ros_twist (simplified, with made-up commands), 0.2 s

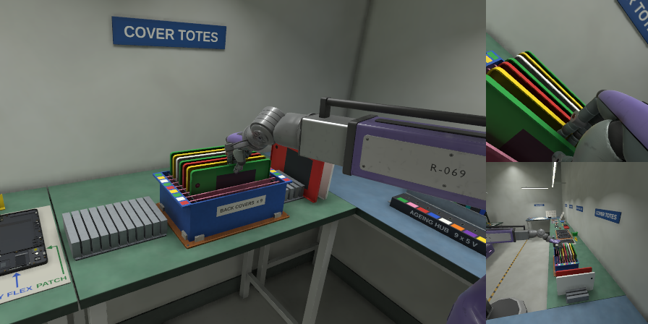R 749 102 170, 24 -15 -96, 96 -11 26, 11, tips 15 34 121, 24 60 122, 6 61 123, -8 29 71, -18 31 65. Base. Camera 51 597 539, 74 -55 -38, -57 -82 9

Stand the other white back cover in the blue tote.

twist: {linear: {x: 0.000, y: 0.000, z: 0.000}, angular: {x: 0.00, y: 0.00, z: 0.00}}
gripper: {position: 0.012}
thumb: {thumb_x: 0.000, thumb_y: 0.000, thumb_z: 0.000}
index: {index_x: 0.000, index_y: 0.000, index_z: 0.000}
middle: {middle_x: 0.000, middle_y: 0.000, middle_z: 0.000}
ring: {ring_x: -0.005, ring_y: 0.005, ring_z: 0.019}
little: {little_x: -0.004, little_y: 0.006, little_z: 0.007}
cmd_vel: {linear: {x: 0.000, y: 0.000}, angular: {z: 0.00}}
